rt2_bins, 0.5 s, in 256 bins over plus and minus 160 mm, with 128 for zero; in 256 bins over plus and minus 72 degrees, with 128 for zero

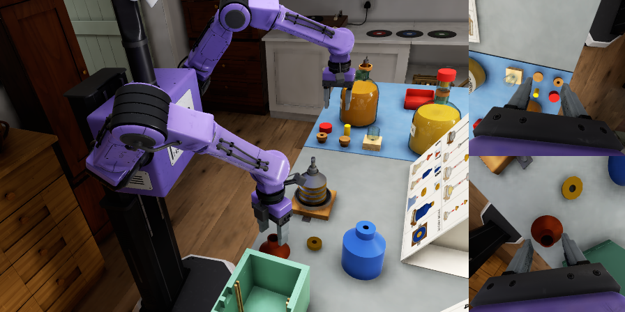R 421 -164 69, 0 0 -100, 85 -53 0, 57. L 542 334 193, 0 0 -100, -100 10 0, 57. Base. Camera 594 -819 768, -30 78 -55, 95 29 -11

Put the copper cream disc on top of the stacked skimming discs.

0 128 128 113 128 128 128 99 128 128 128 128 128 128 101 128 128 128
